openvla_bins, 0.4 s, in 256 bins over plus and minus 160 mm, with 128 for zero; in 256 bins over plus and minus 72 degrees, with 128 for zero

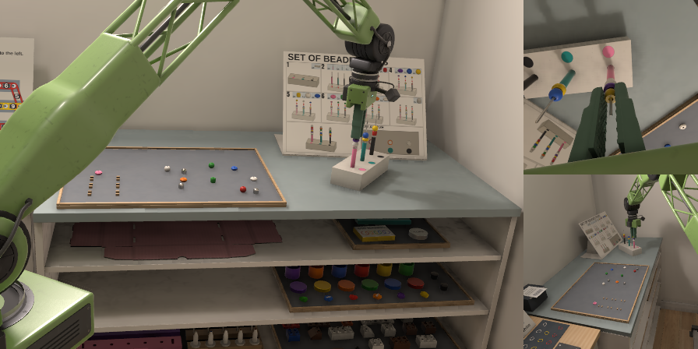R 233 -88 1588, -8 93 35, -39 29 -87, 12. Base. Camera 579, 8 -93 -35

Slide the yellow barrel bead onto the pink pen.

128 128 128 128 128 128 59 128 128 128
